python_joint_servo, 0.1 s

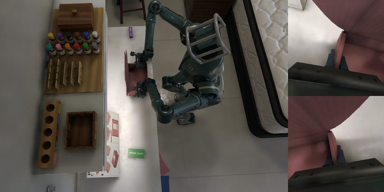R joints 113 29 -126 119 -117 61 -80, 470 -116 27, 50 -2 -87, -3 -100 1, 9. L joints 112 28 -125 118 64 -61 98, 470 109 21, 48 2 -88, 0 -100 -2, 11. Torso joints 260. Base. Camera 459 689 1514, -3 -35 -93, -100 6 1
right.servo_j([1.976, 0.510, -2.199, 2.081, -2.041, 1.068, -1.393])
right.gripper.move(0.009)
left.servo_j([1.950, 0.495, -2.181, 2.054, 1.124, -1.067, 1.702])
left.gripper.move(0.011)
torso.move(0.260)
base.move(0.000, 0.000, 0.000)

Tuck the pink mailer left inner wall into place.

right.servo_j([1.971, 0.505, -2.200, 2.080, -2.036, 1.062, -1.397])
right.gripper.move(0.000)
left.servo_j([1.945, 0.496, -2.182, 2.068, 1.080, -1.075, 1.735])
left.gripper.move(0.025)
torso.move(0.259)
